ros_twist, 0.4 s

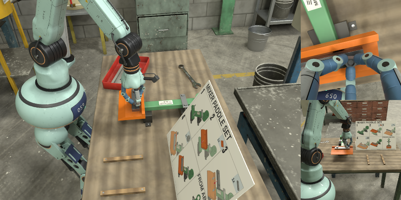R 392 -99 124, 1 1 -100, -44 -90 -1, 13, tips 0 -14 147, 13 6 146, -13 7 146. Base. Camera 683 -880 783, -22 75 -62, 97 24 -4

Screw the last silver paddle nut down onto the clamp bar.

twist: {linear: {x: 0.001, y: 0.001, z: 0.000}, angular: {x: 0.02, y: 0.01, z: -1.96}}
gripper: {position: 0.000}
thumb: {thumb_x: 0.000, thumb_y: 0.000, thumb_z: 0.000}
index: {index_x: 0.000, index_y: 0.000, index_z: 0.000}
middle: {middle_x: 0.000, middle_y: 0.000, middle_z: 0.000}
cmd_vel: {linear: {x: 0.000, y: 0.000}, angular: {z: 0.000}}
